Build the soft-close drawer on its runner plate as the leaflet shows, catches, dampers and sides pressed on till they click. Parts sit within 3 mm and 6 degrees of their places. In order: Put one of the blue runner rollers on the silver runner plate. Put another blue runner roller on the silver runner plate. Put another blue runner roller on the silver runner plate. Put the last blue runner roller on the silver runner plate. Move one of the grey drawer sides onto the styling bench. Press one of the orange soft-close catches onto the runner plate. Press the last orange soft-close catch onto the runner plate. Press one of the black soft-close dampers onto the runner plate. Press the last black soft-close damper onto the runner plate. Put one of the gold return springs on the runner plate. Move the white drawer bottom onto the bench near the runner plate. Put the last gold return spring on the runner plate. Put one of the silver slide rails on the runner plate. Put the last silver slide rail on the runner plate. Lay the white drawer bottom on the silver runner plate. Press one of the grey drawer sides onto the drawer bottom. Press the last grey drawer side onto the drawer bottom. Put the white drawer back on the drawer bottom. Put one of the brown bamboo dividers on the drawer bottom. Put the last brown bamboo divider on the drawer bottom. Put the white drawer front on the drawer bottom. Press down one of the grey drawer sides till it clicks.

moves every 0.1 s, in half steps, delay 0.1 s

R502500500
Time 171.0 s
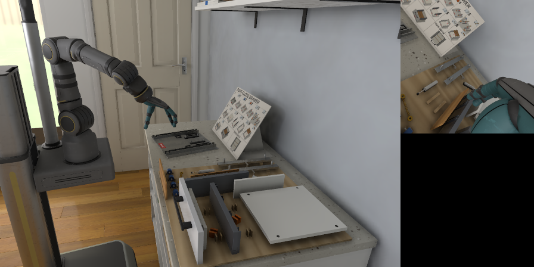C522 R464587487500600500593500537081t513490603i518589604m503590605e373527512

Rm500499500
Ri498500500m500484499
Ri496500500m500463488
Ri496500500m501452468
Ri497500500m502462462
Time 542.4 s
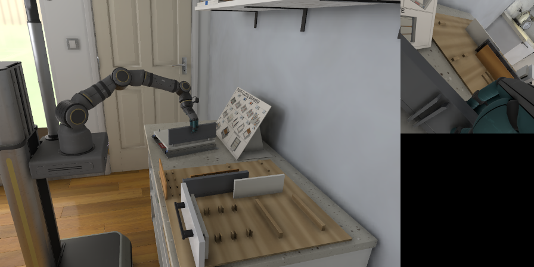C522 R491629583500600500543500410011t513527604i518550605m504551605e408564574

hold
R500498500
R498498502
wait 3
R502498496
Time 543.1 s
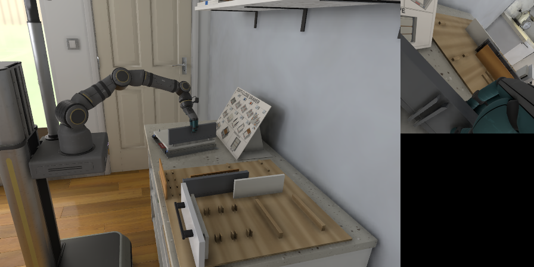C522 R491629584500600500543500410011t513527604i518550605m504551605e408564574

R503498494
R503498492
hold
R499498494
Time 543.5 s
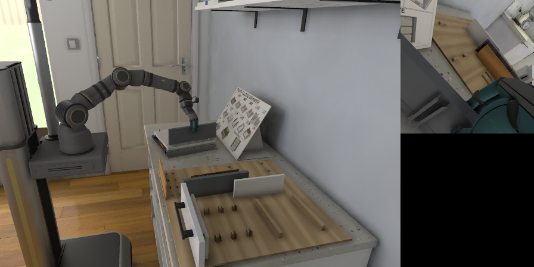C522 R491629583500600500543500410011t513527604i518550605m504551605e408564574

R498498498
R496498500
R498498502
R500498502
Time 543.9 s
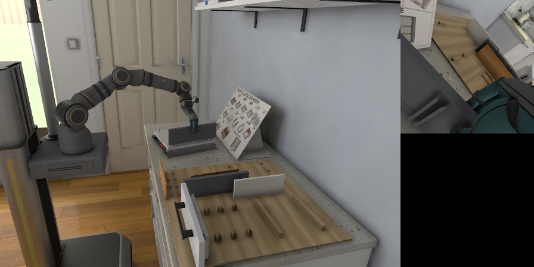C522 R491629583500600500543501410011t513527604i518550605m504551605e407564574

R504498502
hold
R502500500
R500500498
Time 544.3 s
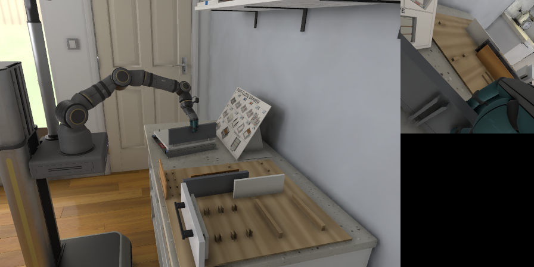C522 R491629584500600500543500410011t513527604i518550605m504551605e408564574

R498504496
R500506498
R500510498
R500496498
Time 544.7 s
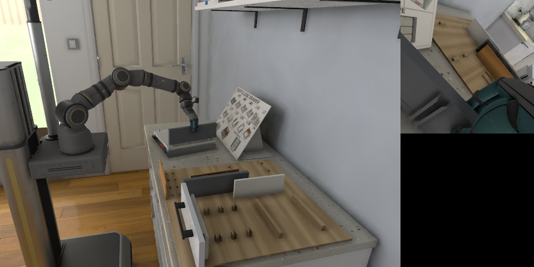C522 R491629583500600500543500410011t513527604i518550605m504551605e408564574

R500496498
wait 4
R500494498
R500490498
hold
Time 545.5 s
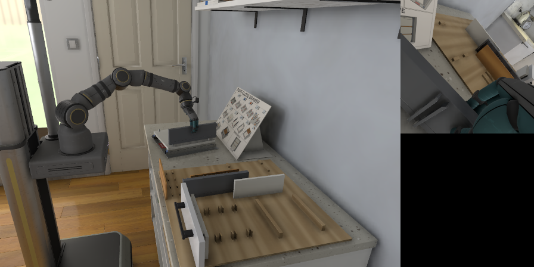C522 R491629583500600500543500410011t513527604i518550605m504551605e408564574

R500490498
hold
hold
hold
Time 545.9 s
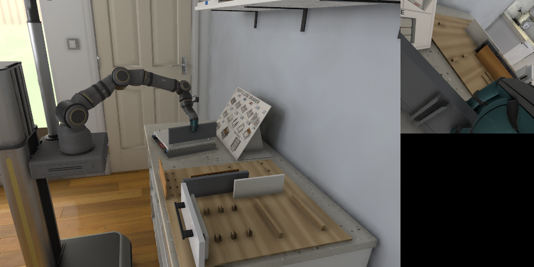C522 R491628583500600500543500410011t513527604i518550605m504551605e408564573

hold
R500498498
R500500498
R500502498
hold
R500502498
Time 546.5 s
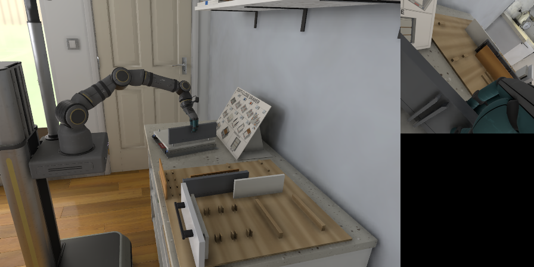C522 R491628583500600500543500410011t513527604i518550605m504551605e408564574

hold
R500502498
hold
R500502498
R500506498
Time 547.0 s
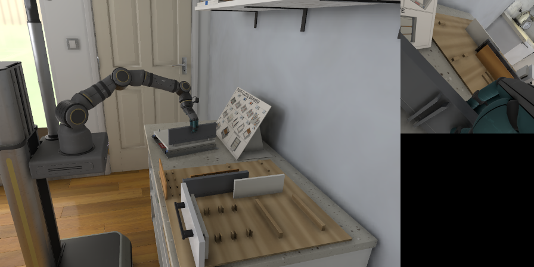C522 R491629583500600500543500410011t513527604i518550605m504551605e408564574

R500508498
R500496498
hold
hold
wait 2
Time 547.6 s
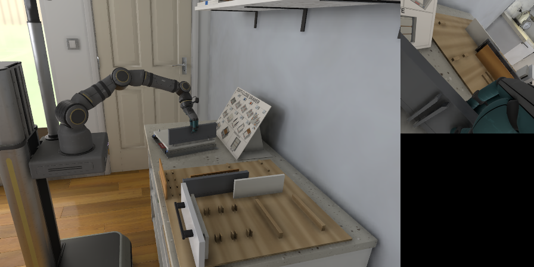C522 R491629583500600500543500410011t513527604i518550605m504551605e408564574

hold
R500498500
hold
R498498502
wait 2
R500498498
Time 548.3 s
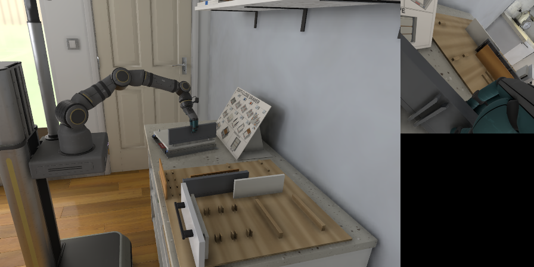C522 R491629584500600500543500410011t513527604i518550605m504551605e408564574

R502498496
R503498494
R503498492
R501498494
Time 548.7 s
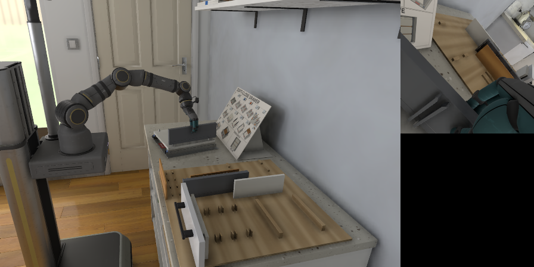C522 R491629583500600500543500410011t513527604i518550605m504551605e408564574

R500498496
R498498498
R496498500
R498498500
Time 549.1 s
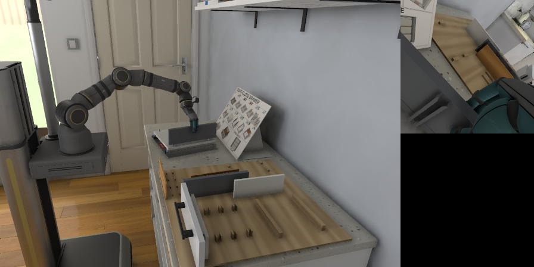C522 R491629583500600500543501410011t513527604i518550605m504551605e408564573

R502498502
R504498502
hold
R502500500
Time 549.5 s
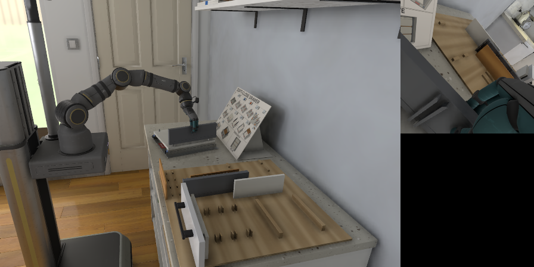C522 R491629583500600500543500410011t513527604i518550605m504551605e408564574

R500502498
R498504496
R498508498
R500510498
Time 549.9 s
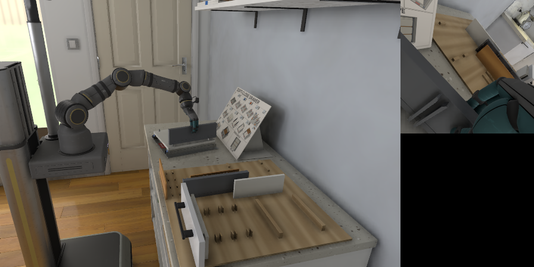C522 R491629583500600500543500410011t513527604i518550605m504551605e408564574

R500496498
R500496498
hold
hold
hold
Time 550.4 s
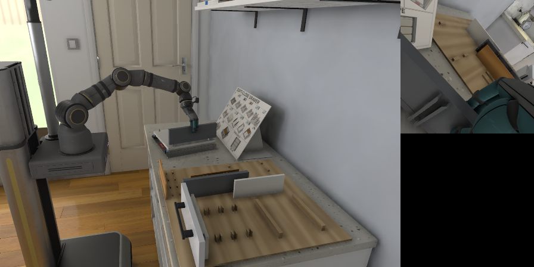C522 R491629583500600500543500410011t513527604i518550605m504551605e408564574

hold
R507486493
R515478488
R524476483
R530482481
R524490483
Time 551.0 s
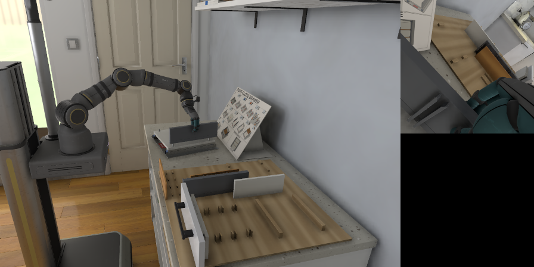C522 R493627582500600500543501410011t513527604i518550605m504551605e409565573

hold
hold
hold
hold
